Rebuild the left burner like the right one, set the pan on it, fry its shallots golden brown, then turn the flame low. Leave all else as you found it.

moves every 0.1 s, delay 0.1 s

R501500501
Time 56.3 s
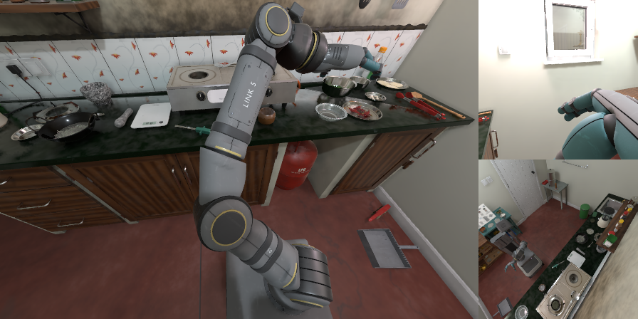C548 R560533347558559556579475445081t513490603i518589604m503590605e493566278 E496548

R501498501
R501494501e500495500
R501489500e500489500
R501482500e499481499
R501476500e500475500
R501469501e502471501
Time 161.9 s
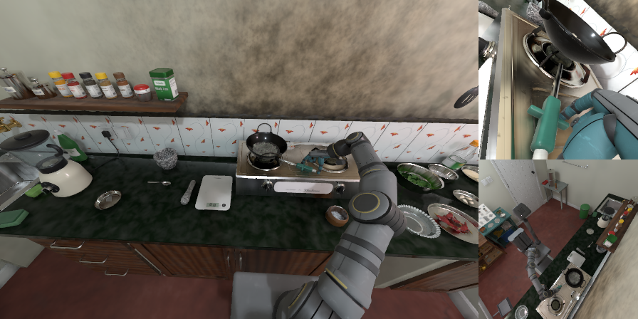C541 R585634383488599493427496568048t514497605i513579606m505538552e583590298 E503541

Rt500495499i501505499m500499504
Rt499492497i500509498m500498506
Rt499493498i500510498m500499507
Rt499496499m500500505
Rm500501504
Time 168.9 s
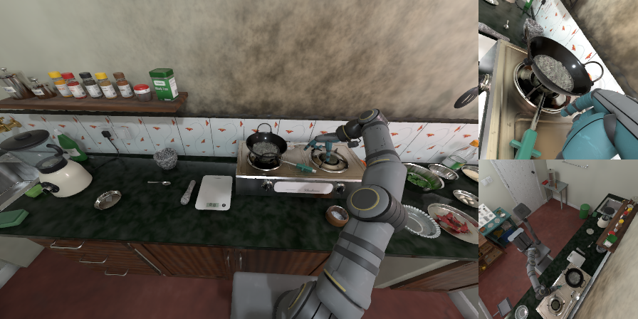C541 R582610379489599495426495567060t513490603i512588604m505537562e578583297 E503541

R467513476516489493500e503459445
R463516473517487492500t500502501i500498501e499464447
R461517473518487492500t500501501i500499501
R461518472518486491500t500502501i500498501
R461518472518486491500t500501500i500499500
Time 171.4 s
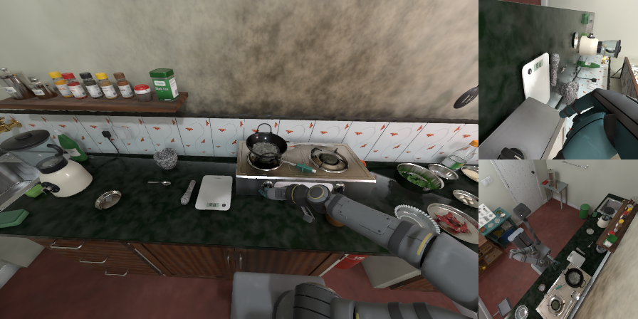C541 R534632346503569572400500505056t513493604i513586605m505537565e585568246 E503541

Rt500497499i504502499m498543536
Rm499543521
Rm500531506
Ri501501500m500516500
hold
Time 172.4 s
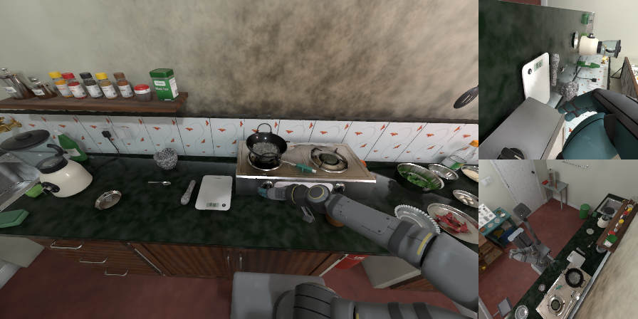C541 R534632346503569572400500505081t513490603i518589604m503589605e585568246 E503541

hold
hold
hold
hold
hold
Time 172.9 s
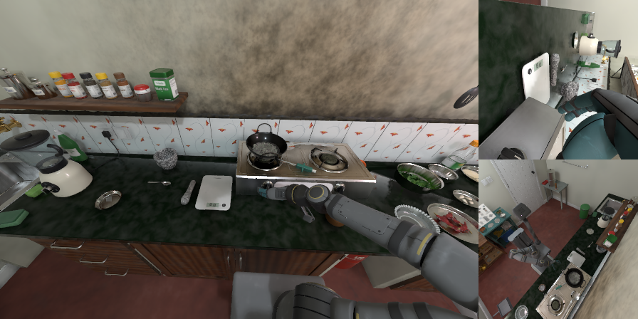C541 R534632346503569572400500505081t513490603i518589604m503589605e585568246 E503541

hold
hold
hold
hold
hold
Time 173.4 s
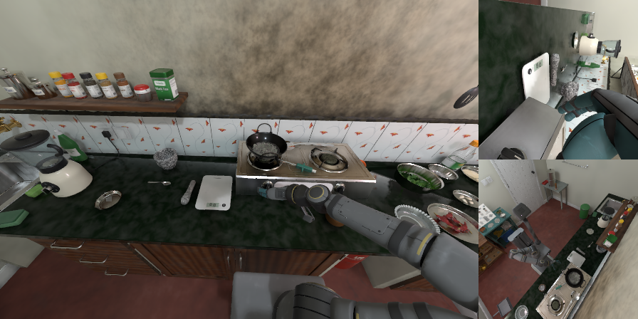C541 R534632346503569572400500505081t513490603i518589604m503589605e585568246 E503541

hold
hold
hold
hold
hold
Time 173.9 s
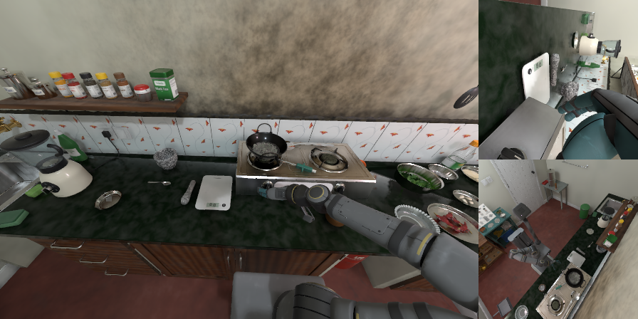C541 R534632346503569572400500505081t513490603i518589604m503590605e585568246 E503541

hold
hold
hold
hold
hold
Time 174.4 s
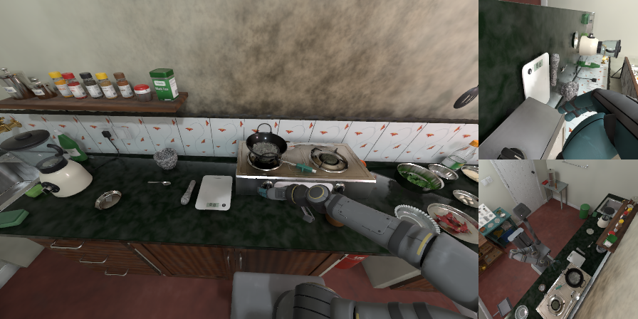C541 R534632346503569572400500505081t513490603i518589604m503589605e585568246 E503541

hold
hold
hold
hold
hold
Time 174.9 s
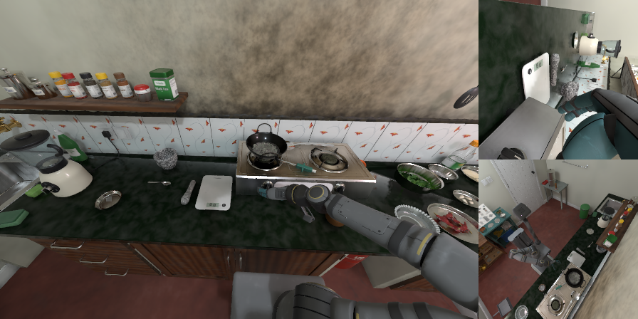C541 R534632346503569572400500505081t513490603i518589604m503590605e585568246 E503541

hold
hold
hold
hold
hold
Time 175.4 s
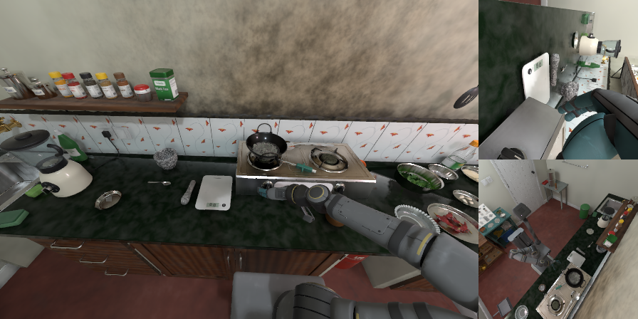C541 R534632346503569572400500505081t513490603i518589604m503590605e585568246 E503541

hold
hold
hold
hold
hold
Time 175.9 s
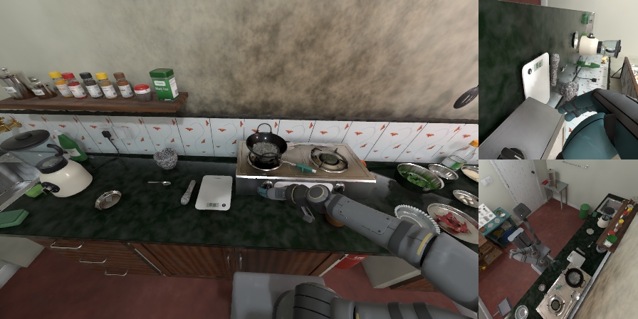C541 R534632346503569572400500505081t513490603i518589604m503589605e585568246 E503541

hold
R500501501t500501500i500499500m500499500
R500502502t500503501i500497501m500496500
R500504504t500503501i500497501
R500505506t500505501i500495501
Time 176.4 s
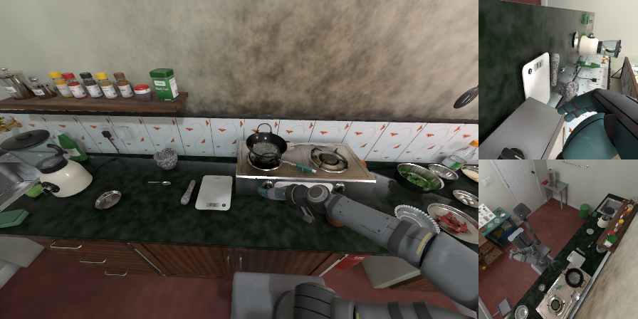C541 R533632347504569572400500505081t513491604i518587605m503587605e585568246 E503541

R501507507t500505501
R501507507t500513502i499492502m500496501
R501507507t500504500i500496500m500495500
R500507508t500502499m500495500
R500507508t500499499m500496500
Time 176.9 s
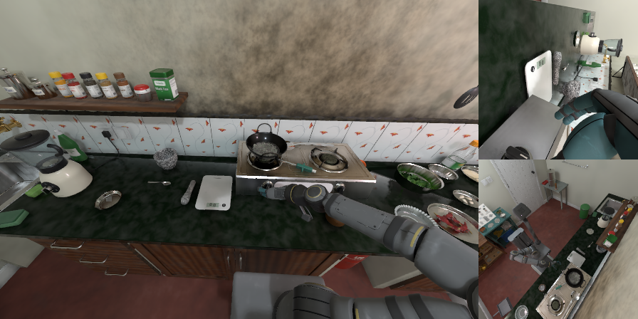C541 R534635349503569572400500505066t513501605i518579606m503582605e587569250 E503541

R500508508t500502499i500497499m500495500
R500508507t500504500i500496500m500495500
R501507507t500505500i500495500m500495500
R501507507t500505500i500494500m500495500
R501507508t500505500m500495500
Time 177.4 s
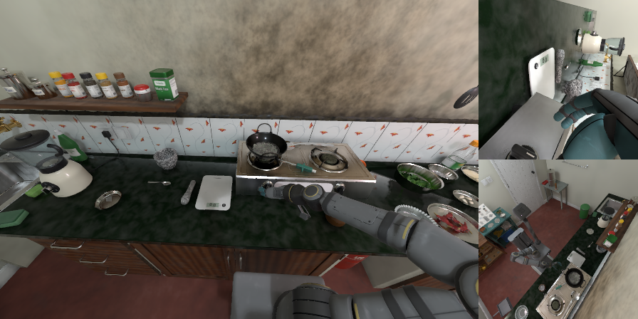C541 R534638352503569572400500505057t513505604i518574605m503575605e588570254 E503541

R500507508t500505500i500495500m500495500
R500507508t500505500i500495500m500495500
R500507508t500504500i500495500m500495500
R500508508t500504500i500495500m500495500
R500508508t500504500i500495500m500495500
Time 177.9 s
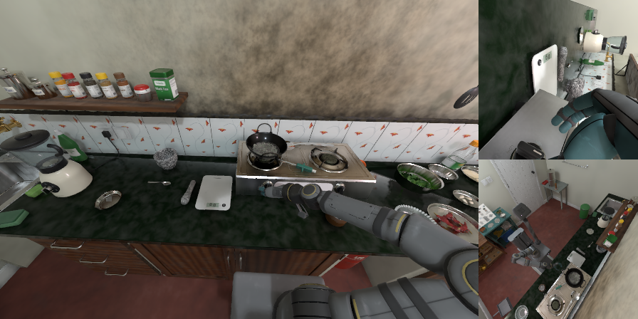C541 R534641355503569572400500505042t513512604i518566605m503567605e589572258 E503541

R500509509t500504500i500495500m500495500
R501509510t500504500i500497500
R501511512i500498500
R501512513t501513497i500491498m500495498
R501512513t500501500i500499500m500499500
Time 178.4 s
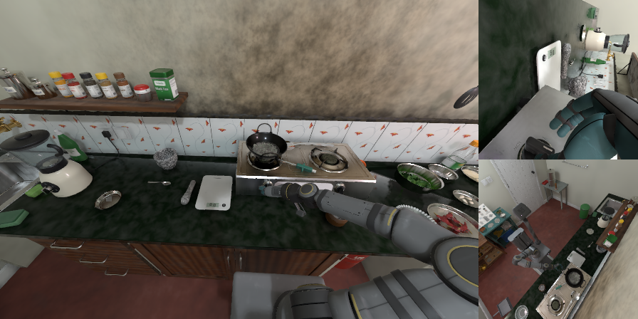C541 R534645359503569572400500505031t513517604i518560605m503561605e591574263 E503541

R501510511i500502500
R501508508i500505501m500502501
hold
R500502503
hold
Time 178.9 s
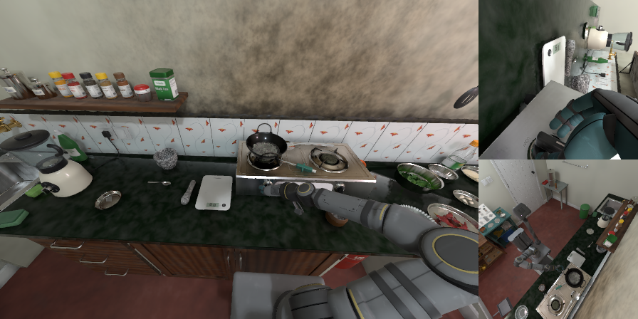C541 R534648362503569572400500504030t513518604i518561605m503560605e592577268 E503541

Rt500503500i500497500m500497500
Rt500506500i500495500m500495500
Ri500495500m500495500
Rt500505500i500495500m500500499
Rt500504500i500495500m500500499
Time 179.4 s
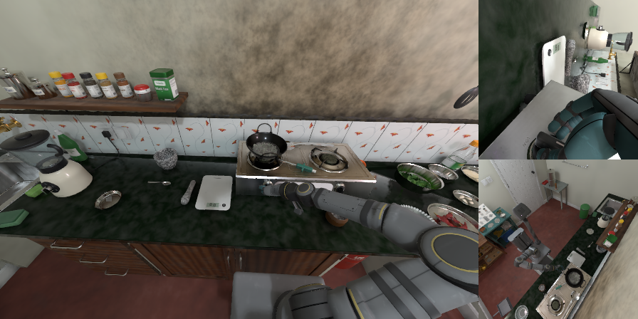C541 R534648362503569572400500504021t513523604i518556605m503558606e592577269 E503541

Rt500504500i500495500
Rt500504500i500495500
Rt500504500i500495500
Rt500504500i500494500
Rt500506498i500495498m500498499
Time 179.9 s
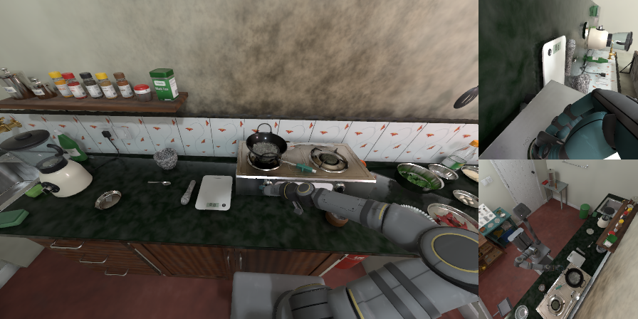C541 R534648362503569572400500505014t513528605i518549606m503559605e592577269 E503541

Rt502520492i499487494m500493498
Rt504533482i498478488m501489496
Rt505536479i498476487m501487496
Rm501486495
Ri498476487m500486495
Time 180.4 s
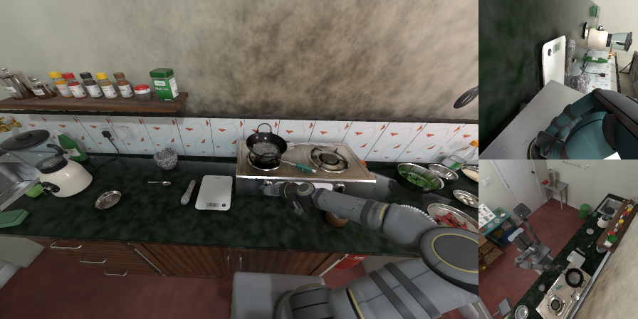C541 R534648362503569573400500504010t513530604i518547605m504558605e592577269 E503541

hold
hold
R500500500500498497500
R500500500500494493500
R500500500500487486500
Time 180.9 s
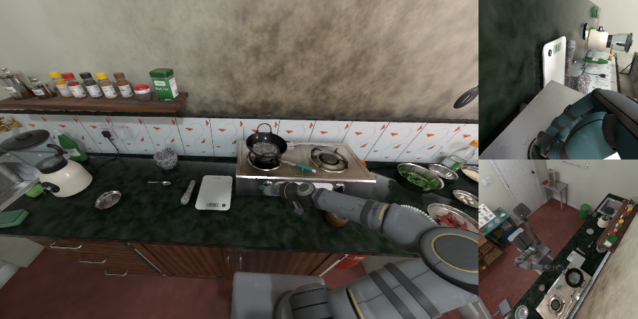C541 R534648362503569573400501503010t513530604i517548605m503558605e592577269 E503541

R500500500500481479500
R500500500500477474500
R500500500501475471500e463472513
R499500500502474470500
R498500500502473469500t503533480i499474485m500495497
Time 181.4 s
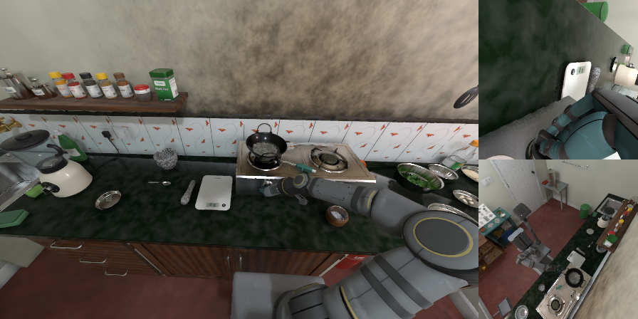C541 R534648362504567574407530477005t514531604i517549606m504549602e583569272 E503541

R498501500503473468500
R498501500502473467500
R498501499502473467500t501532481i499472484m500497499
R498502499502473467500
R498502499502474467500
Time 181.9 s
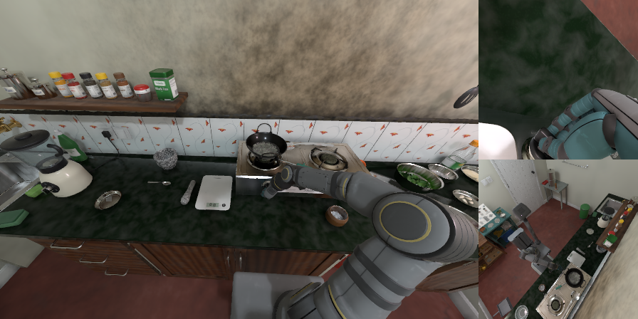C541 R534648363504562578442565451005t517532603i517550606m503548602e569561276 E503541

R499502500501474467500t498532481m501498499
R499502500500475468500
R499502500499477470500
R499502500499481475500t496531482
R499502500499486482500
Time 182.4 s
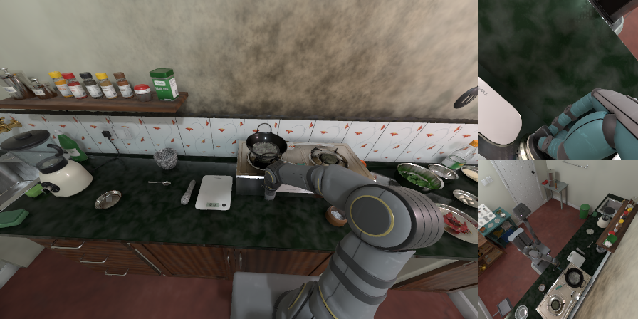C541 R534648362504559581493581441004t518532603i517550606m504549602e557558279 E503541

R499502500499492489500
hold
hold
R499502500499499500500t494530482m500497498
hold
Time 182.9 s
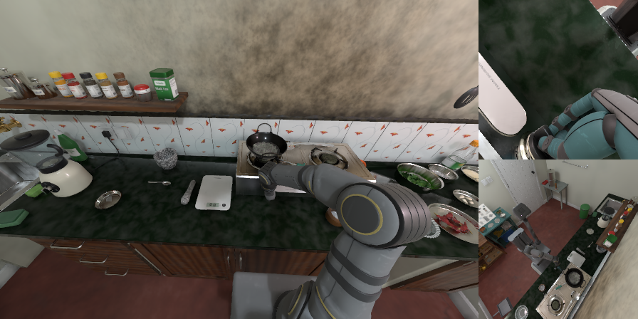C541 R534647362505559581509580441005t518533603i517550606m504549602e554557280 E503541

hold
R499503500t498527486i499474488
Rt496516494i500484494m500494496
Rt494499501i499508502m500486483
Rt495473503i497529500m501484469
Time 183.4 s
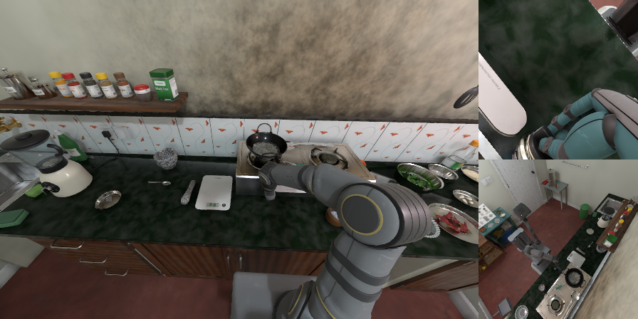C541 R534647362505559581509580441006t517531603i519550606m504550602e554557280 E503541

Rt496464501i496533499m500489465
Rt497467500i496526496m501496477
Rt498469498i497515496m501500491
Rt497467496m501500496
Rt497465494
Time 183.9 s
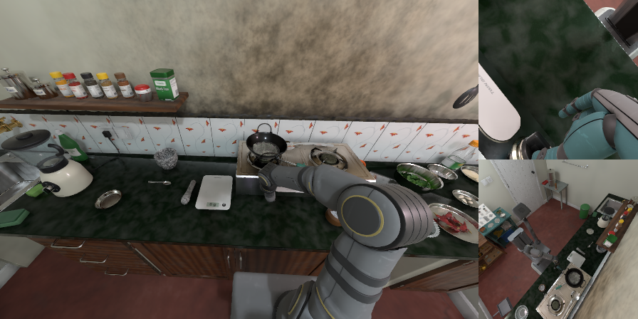C541 R534648361505559580509580441032t515517606i513587604m505536565e554557280 E503541

R500502504t498475494
R500496495t500494498
R501491489499501501500t500501500
R504485484499506503500t500505502
R508479480497513507500
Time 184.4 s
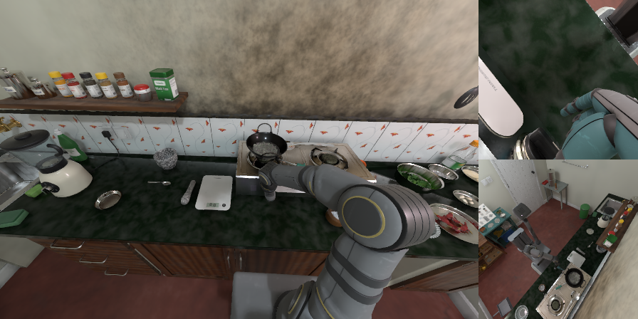C541 R534646360504560580509580440064t513486602i513589604m506536563e554557279 E503541

R516476483495524513500
R523475488493534518500
R527475493493541521500
R530474495492544523500
R531474495492545523500
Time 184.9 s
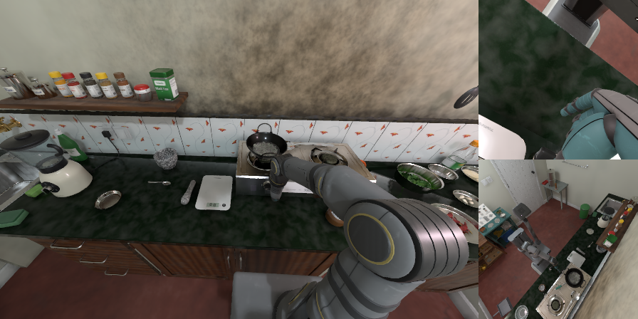C541 R542637355521567571470573439061t512489603i513589604m506536563e550553269 E503541

R532474496492546524500
R532475498492546523500
R533476502492545523500t500501500i500499500
R535479508492545523500
R537483517492545524500
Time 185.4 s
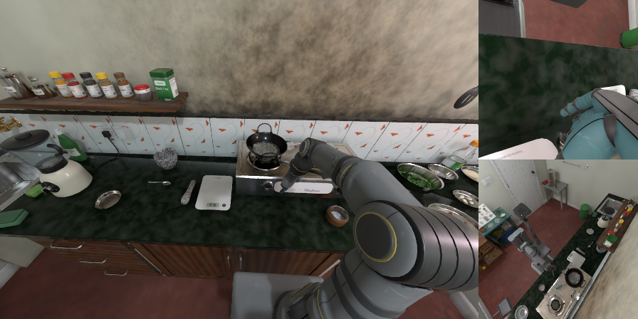C541 R555628353534583545419550469060t512490603i513588604m506536563e552553268 E503541

R539487527492545524500
R541492537492545524500t500502501i500498501
R544496547491545523500t500501501i500499501
R545500554492545523500t500502501i500498501
R544504556492544522500t500501500i500499500
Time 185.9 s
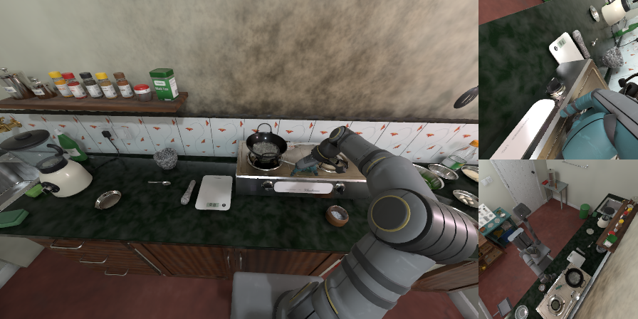C541 R570624364522596515404519522058t513491604i513587604m506536563e567561277 E503541

R541507554493541520500
R533512544495533516500
R524517532496524512500i500501500
R514522519499514507500
R507523510500507503500
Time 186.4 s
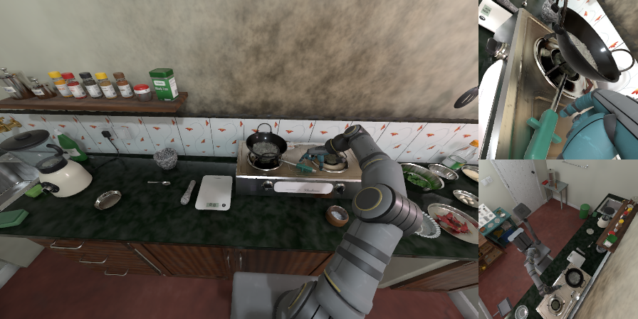C541 R583628381501600500423501564057t513492604i513587604m506536563e577578293 E503541

R503520504
R501515501t500506501i500494501
Rt500508501i500493501
R500504500500500500500i500494500
Rt500499500i500495500
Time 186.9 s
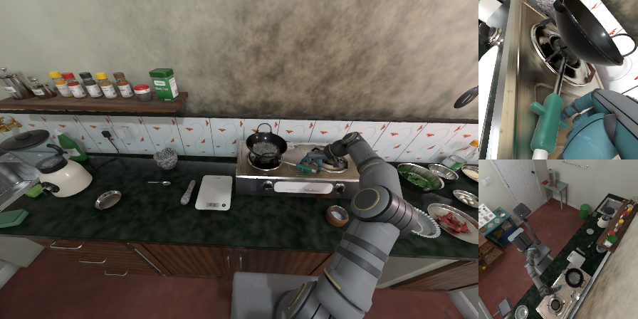C541 R584635383500600500425500567048t513498605i513581605m506536563e579581295 E503541

Rt500501500i500499500
Rt500518501i500484501m500500498
Rt501535498i502468498m500500497
Rt502544493i503458492
R500500500i504460492m500500497
